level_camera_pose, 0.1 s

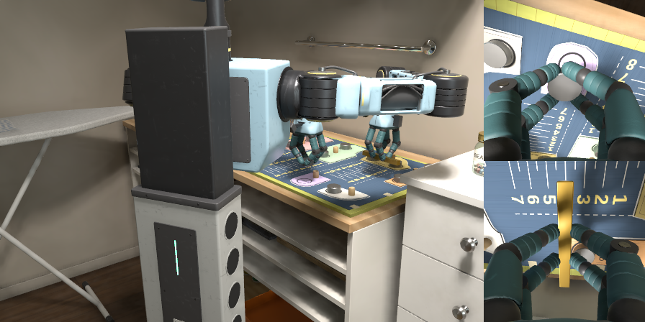R 390 420 1318, -10 99 -6, 83 11 55, 7, tips 19 -11 130, 19 12 131, -19 12 130, -19 -11 130. L 174 422 1302, 0 100 0, -75 0 66, 1, tips 21 5 127, 19 -12 129, -19 -14 130, -19 14 131. Base. Camera 506, -1 31 95, 100 4 0
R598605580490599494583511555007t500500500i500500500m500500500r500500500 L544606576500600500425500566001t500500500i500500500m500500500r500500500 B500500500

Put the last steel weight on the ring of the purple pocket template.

R598605580490599494583511555000t500525486i500461470m500462472r500537473 L542610578500600500424500565000t497483489i500534476m500537474r500461473
